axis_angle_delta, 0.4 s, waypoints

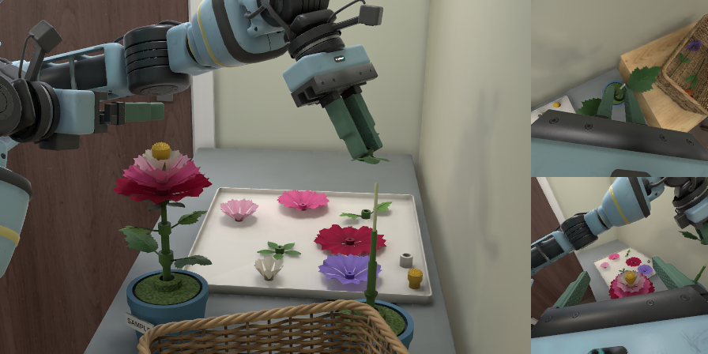R 418 -35 351, 43 88 -21, 90 -42 10, 110. L 724 -17 314, 48 -36 -80, -60 -80 0, 20. Camera 741 -951 619, -14 93 -35, 99 15 0

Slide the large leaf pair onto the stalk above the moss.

right position: 0.0 0.0 0.0
left position: 1.6 -2.6 -1.1; rotation: 0.01 -0.55 0.84 0.8; gripper: 1.6
